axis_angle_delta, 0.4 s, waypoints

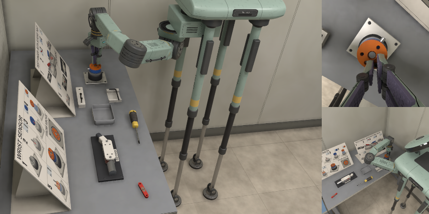R 563 -107 100, 0 0 -100, 59 -81 0, 6. Base. Camera 815 1570 1075, -28 -76 -59, -96 27 11

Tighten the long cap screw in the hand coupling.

position: 0.2 -0.1 0.0; rotation: 0.00 0.00 -1.00 55.7; gripper: 0.7
base: 0.0 0.0 0.0
